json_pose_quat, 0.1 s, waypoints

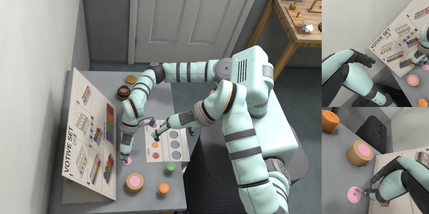R 550 24 862, 0 0 -100, 38 92 0, 7, tips 13 25 104, 13 53 105, 5 37 63. L 434 130 1194, 0 0 -100, -100 0 0, 81, tips 13 10 103, 18 -89 104, 3 -90 105. Camera 610 512 1881, -18 -56 -81, -98 14 12
{"right": {"position": [0.550, 0.024, 0.862], "rotation": [0.001, -0.194, -0.981, 0.000], "gripper": 0.007, "thumb": [0.013, 0.025, 0.104], "index": [0.013, 0.053, 0.105], "middle": [0.005, 0.037, 0.063]}, "left": {"position": [0.434, 0.130, 1.194], "rotation": [0.001, 0.707, -0.707, -0.001], "gripper": 0.081, "thumb": [0.013, 0.010, 0.103], "index": [0.018, -0.089, 0.104], "middle": [0.003, -0.090, 0.105]}}

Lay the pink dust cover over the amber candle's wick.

{"right": {"position": [0.552, 0.026, 0.822], "rotation": [0.002, -0.195, -0.981, 0.000], "gripper": 0.003, "thumb": [0.013, 0.029, 0.104], "index": [0.013, 0.050, 0.105]}}
